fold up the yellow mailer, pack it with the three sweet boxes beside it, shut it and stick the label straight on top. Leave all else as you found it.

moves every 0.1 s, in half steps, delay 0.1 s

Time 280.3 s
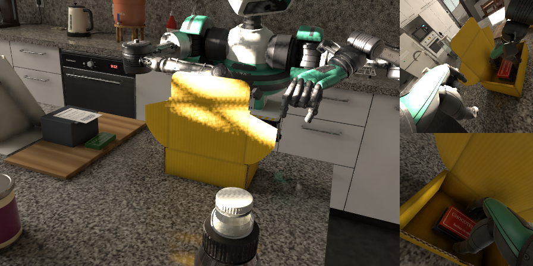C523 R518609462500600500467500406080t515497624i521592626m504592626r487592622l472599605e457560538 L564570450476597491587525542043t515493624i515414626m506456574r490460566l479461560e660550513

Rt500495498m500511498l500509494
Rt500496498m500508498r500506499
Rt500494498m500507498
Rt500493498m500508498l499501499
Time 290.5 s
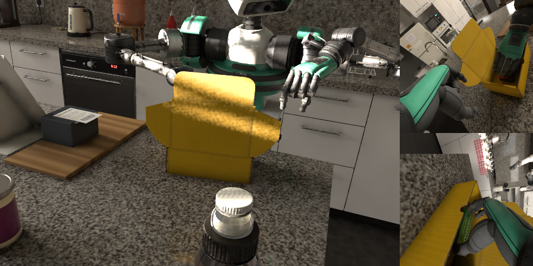C523 R519604470497584445599496488084t513498624i521597625m504596625r487591621l472606600e438558557 L565569463479597485578526557043t515493624i515414626m506456574r490460566l479461560e666552522

Rt500499500i500501500m500501500r500502500l500502499 Lt500489500i500511500
Rt500498500i500502500m500502500r500503500l500503498 Lt500497500i500503500l500500499
Rt500498500i500502500m500502500r500504500l500503498 Lt500502500i500502500
Rt500495500i500502501m500505500r500507500l500505496 Lt500499500i500502500
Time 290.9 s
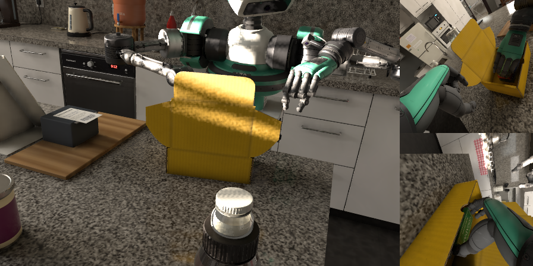C523 R519605470497584446599496488089t513495624i521599625m503598625r487592621l472608600e438558557 L566569463479597485578526557025t515481624i515425626m506456574r490460566l479461560e666552522

Rt501493499i500507499m500508500r500513500l500508494 Li500506499
Ri500505499l500506496 Lt500499500i500502500
Rl500502499 Lt500498500i500503500
Rt501499500l500498502 Li500499500
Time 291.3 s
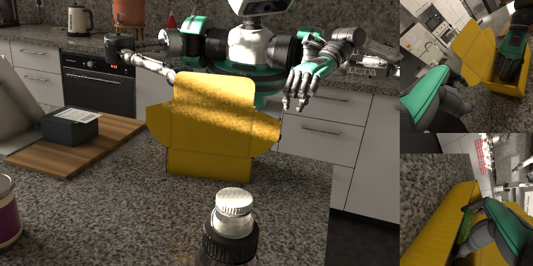C523 R519605470497584446599496488096t514488623i521605624m503606625r487605622l471616593e438558557 L565569463479597485578526557023t515480624i515429625m506456574r490460566l479461559e666552522

Rl500497503
Rl500496503
Rl500496503
Rl500496503
R500498500l500496503
Rl500496503
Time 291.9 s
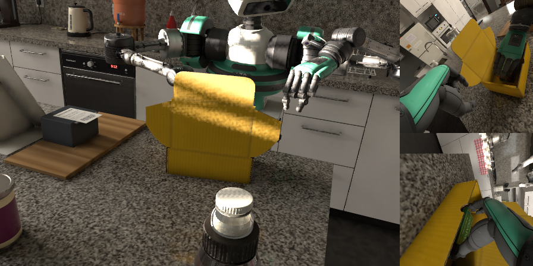C523 R519605470497584446599496488096t515487623i521605624m503607625r487606621l472609599e438558557 L565569463479597485578526557022t515479624i516428625m506456574r490460566l479461559e666552522

Rl500496503
R500494500
R500474500
R499448502
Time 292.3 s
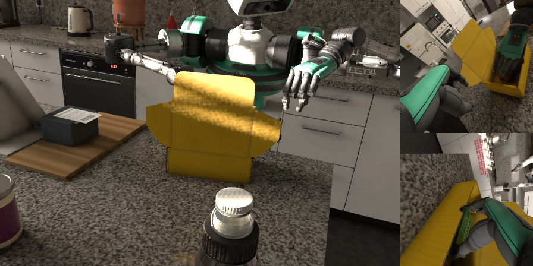C523 R519604470497584446599496488096t515488623i521605624m503607625r487606621l472605602e438558557 L565569463479597485578526557022t515479624i516428625m506456574r490460566l479461559e666552522

R492420503498498499500e496468507
R479406505496494500500e492466516 L499500502
R442416512488486498500 L492504507501492498500
R406438521482476495500 L484510514505484496500
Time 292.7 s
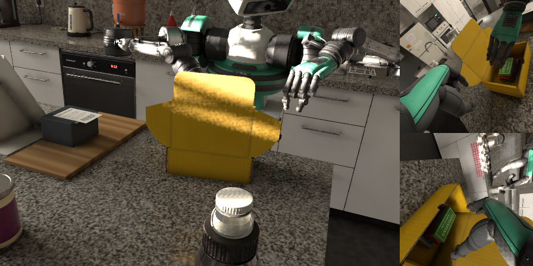C523 R515586470499582443600496492096t515488623i521605624m503607625r487606621l472605602e437552559 L565569463479597485577526558022t515479624i516428625m506456574r490460566l479461559e666552522

R384450523478472495500 L471516521507474495500
R378454518478470495500 L464520526510466494500
R380458505478470495500e483516550 L457526531514456491500
R382458493478472495500 L453530534516450490500
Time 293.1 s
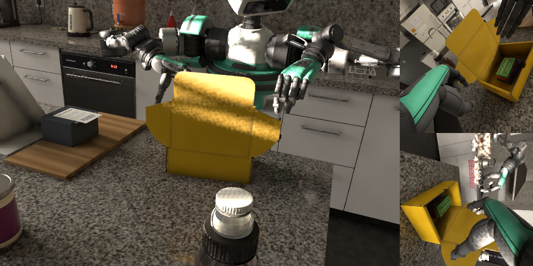C523 R492575474515572432599492514096t515488623i521605624m503607625r487606621l472605602e430557574 L560573468486598487564519575022t515479624i516428625m506456574r490460566l479461559e663550517

R382460479479474498500 L450532535515448492500e427468424
R386464472479474496500 L451532533515450492500
R401468473482478495500 L457526530514454491500
R417472477486482497500 L464526526511462492500
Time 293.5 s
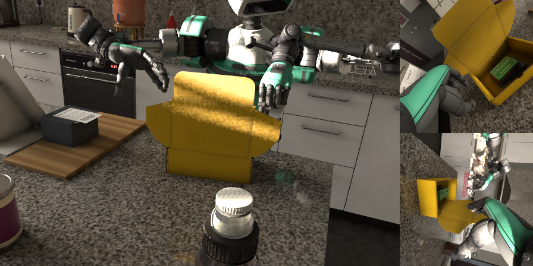C523 R468565469532559426594493534096t515488623i521605624m503607625r487606621l472605602e430559575 L550580476496600495533506594022t515479624i516428625m506456574r490460566l479461559e648544502

R439480482488486501500 L467534521507474495500
R461488489493490501500 L465542516504484497500
R480494494 L470542509503492499500
R493498496 L479534505
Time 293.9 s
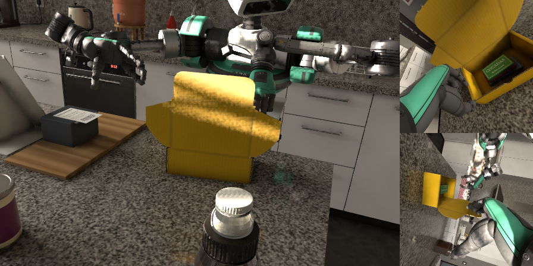C523 R457561466540553425590494544096t515488623i521605624m503607625r487606621l472605602e433558567 L542588480500600500515500599022t515479624i516428625m506456574r490460566l479461559e632542493

L489518503
hold
L500500500
hold
R500500500498500499500
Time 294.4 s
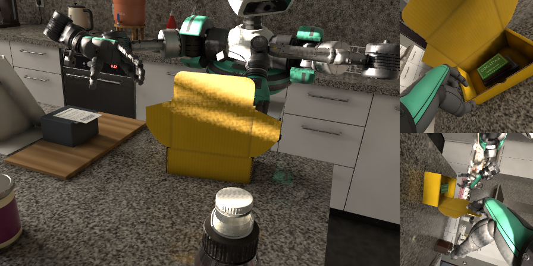C523 R457561466539553425590495544096t515488623i521605624m503607625r487606621l472605602e433558566 L540591480500600500515500599022t515479624i516428625m506456574r490460566l479461559e629544491

Ri499501500m500493501r500499500
R499500502500500500500i497501500m501467495r500481501l501492504
Ri495500499m502444474r501449488l504463506
R502498501i495500500m502448456r503437458l507439486
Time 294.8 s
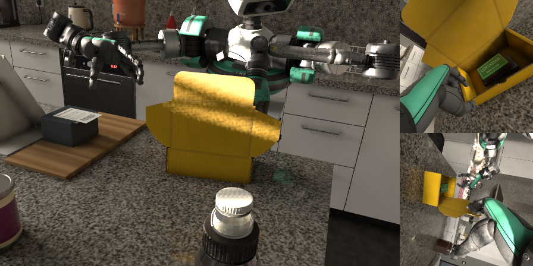C523 R456561466540553425590495544096t515488623i520606624m504596625r487602622l472603603e433558566 L540592480500600500515500599022t515479624i516428625m506456574r490460566l479461559e629544491

Ri497501499m499471460r503455449l506445458
Rm499490475r502484461l503473455
Rm501497490l500496472
Rm501499494r500500496l501501490
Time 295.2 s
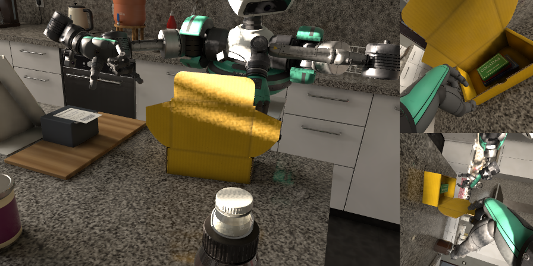C523 R457561466539553425590495543072t515488623i516605624m505545580r490539574l478538570e433558566 L540592480500600500515500599022t515479624i516428625m506456574r490460566l479461559e629544491

Rr500501496l501500496
hold
Rr500500498
Rr500500499
